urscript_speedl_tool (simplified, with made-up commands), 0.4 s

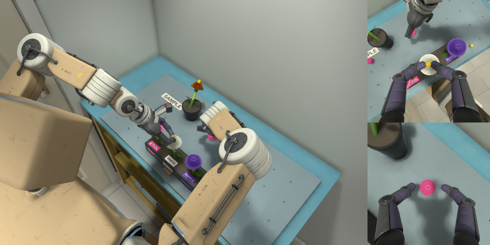R 87 857 648, 5 87 50, 99 0 -10, 55, tips 0 -36 146, 0 35 147. L -67 721 526, 49 86 13, 25 0 -97, 9, tips 0 12 146, 0 -13 146. Base. Camera 917, -3 78 63, 100 4 0

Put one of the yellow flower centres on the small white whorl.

right: speedl(in_tool([0.002, -0.002, 0.001, 0.00, 0.00, 0.00]), a=5)
right: rq_move(143)
right: set_thumb([0.000, 0.000, 0.000])
right: set_index([0.000, 0.000, 0.000])
left: speedl(in_tool([0.019, 0.000, -0.031, 0.00, 0.00, 0.00]), a=5)
left: rq_move(207)
left: set_thumb([0.000, 0.013, 0.002])
left: set_index([0.000, -0.009, 0.002])
set_base([0.000, 0.000, 0.000])
